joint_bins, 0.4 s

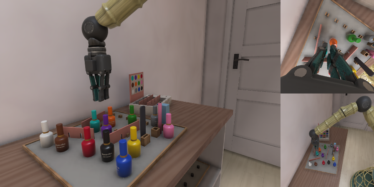R joints 141 21 13 90 -30 -57 102, 814 -318 135, -1 0 -100, -100 -4 1, 11. Torso joints 479. Camera 433 110 256, 44 -87 -21, -90 -44 -3

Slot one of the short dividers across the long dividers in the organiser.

113 114 139 108 134 124 133 25 128
